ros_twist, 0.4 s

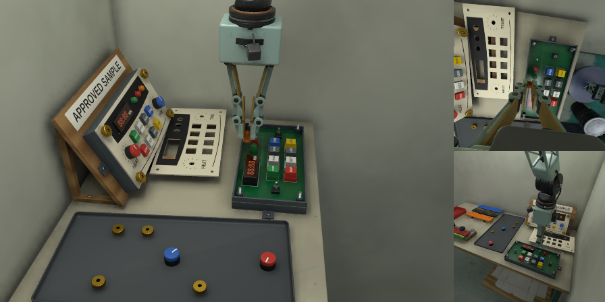R 760 -181 97, 0 2 -100, -100 0 0, 12. Base. Camera 706 673 604, 10 -83 -56, -99 -12 0

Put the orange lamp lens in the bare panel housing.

twist: {linear: {x: -0.031, y: -0.153, z: -0.038}, angular: {x: 0.00, y: 0.00, z: 0.00}}
gripper: {position: 0.000}
cmd_vel: {linear: {x: 0.000, y: 0.000}, angular: {z: 0.000}}
